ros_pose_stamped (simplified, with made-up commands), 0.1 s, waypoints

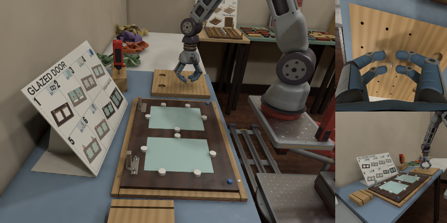R 676 -209 866, -2 7 -100, 97 23 0, 18, tips 18 -17 130, 18 17 130, -18 17 131, -18 -17 131. Base. Camera 800 875 1356, -3 -85 -53, -100 0 5
pose: {position: {x: 0.6759, y: -0.2095, z: 0.8658}, orientation: {x: -0.620, y: -0.784, z: -0.021, w: 0.028}}
gripper: {position: 0.0180}
thumb: {thumb_x: 0.0183, thumb_y: -0.0173, thumb_z: 0.1304}
index: {index_x: 0.0184, index_y: 0.0167, index_z: 0.1305}
middle: {middle_x: -0.0184, middle_y: 0.0171, middle_z: 0.1307}
ring: {ring_x: -0.0184, ring_y: -0.0168, ring_z: 0.1307}
base: {forward: 0.0000, left: 0.0000, turn_left: 0.000}

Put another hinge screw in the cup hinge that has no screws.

pose: {position: {x: 0.6763, y: -0.2080, z: 0.8586}, orientation: {x: -0.612, y: -0.790, z: -0.020, w: 0.028}}
gripper: {position: 0.0176}
thumb: {thumb_x: 0.0183, thumb_y: -0.0162, thumb_z: 0.1299}
index: {index_x: 0.0184, index_y: 0.0165, index_z: 0.1299}
middle: {middle_x: -0.0184, middle_y: 0.0173, middle_z: 0.1309}
ring: {ring_x: -0.0184, ring_y: -0.0155, ring_z: 0.1293}
base: {forward: 0.0000, left: 0.0004, turn_left: 0.000}
